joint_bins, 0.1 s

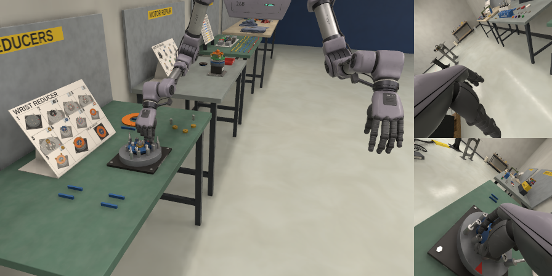R joints -12 17 87 24 -38 -9, 400 -368 72, 3 3 -100, 100 8 3, 12, tips 14 26 124, 22 62 125, 5 45 63, -12 42 56, -28 39 52. L joints 22 23 86 23 -72 -2, 593 425 300, 0 0 -100, -100 0 0, 96, tips 15 12 123, 26 -105 124, 5 -106 125, -16 -106 122, -40 -102 103. Torso joints 732. Base. Camera 1467 150 692, -86 -21 -46, -25 97 3

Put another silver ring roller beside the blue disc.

122 130 137 121 126 141 31 128 128 128 128 128 128 128 128 128 128 128 128 128 128 128 128 128 128 128 128 128 255 128 128 128 128 128 128 128 128 128 128 128 128 128 128 128 128 128 128 128
